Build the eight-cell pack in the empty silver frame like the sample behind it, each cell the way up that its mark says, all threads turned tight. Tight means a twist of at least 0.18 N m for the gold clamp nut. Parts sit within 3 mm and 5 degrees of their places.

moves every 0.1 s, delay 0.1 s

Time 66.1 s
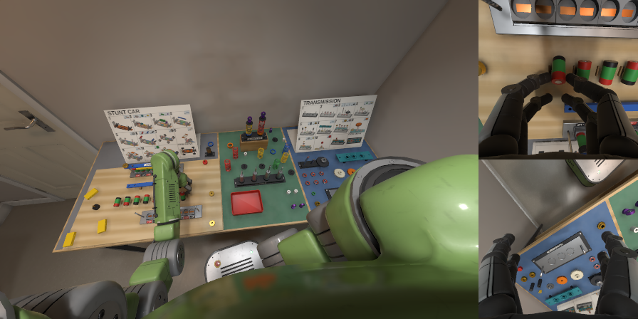C557 R629653295500600500410500544126t518426647i518574647m482574647r482426647e562615268 L430685329495600499401495489019t518518647i518482647m482483646r482513646e445639255

hold
hold
Lt500495499i500508497m500503499r500497499
Lm500504499r500496499
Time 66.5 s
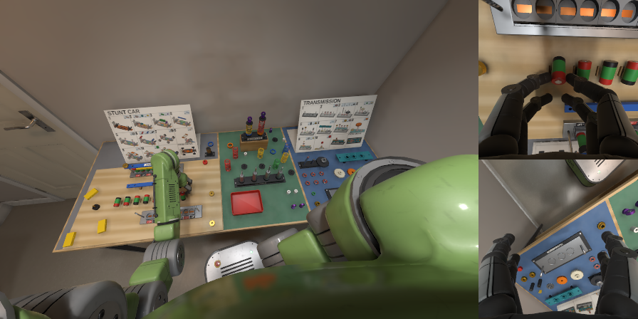C557 R629653295500600500410500544126t518426647i518574647m482574647r482426647e562615268 L430684329495600499401495489019t518518647i518482647m482483646r482513646e445639255

Li500508497
L499499499t500495498
L498495497501498500500
L495488495503495500500
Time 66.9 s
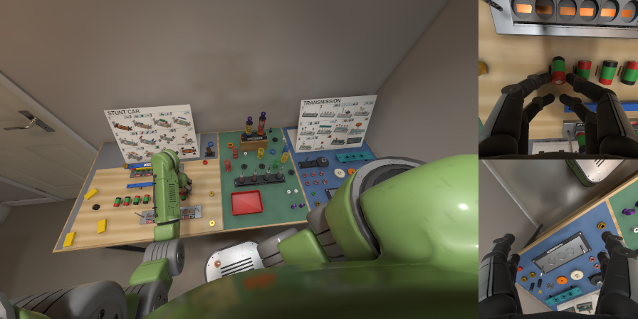C557 R629653295500600500410500544126t518426647i518574647m482574647r482426647e562615268 L430684329495600499401495489018t518517647i518483647m482487645r482510645e445639255

L490481490506488501500
L484473484509480502500
L479476479513473503500t500494498i500508497r500499499
L474486475516466506500t500493498i500509497m500502499r500498499
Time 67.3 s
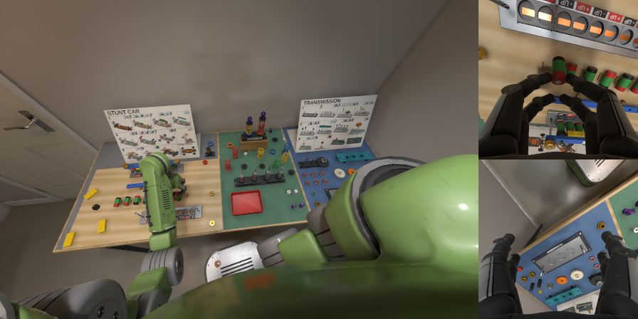C557 R629653295500600500410500544126t518426647i518574647m482574647r482426647e562615268 L424675324492599509406495466018t518517647i518483647m482487645r482510645e445639249

L470496471516461510500t500492497i500511496m500504498r500496498
L469500470515458513500t500491497i500512496m500505498r500496498
L469501471514457515500i500514495m500505498r500495498
L468501471512456518500t500490496i500515494m500505498r500496498
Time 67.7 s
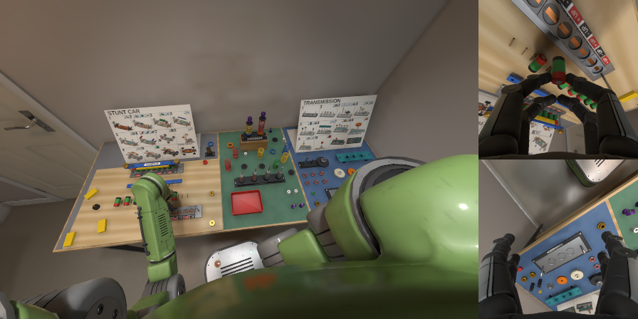C557 R629653295500600500410500544126t518426647i518574647m482574647r482426647e562615268 L411673313467592521443497418017t518517647i518483647m482491643r482506643e449643232

L469501473508459519500m500503499
L473502477505464518500
L479504483502472515500
L486507489500482510500
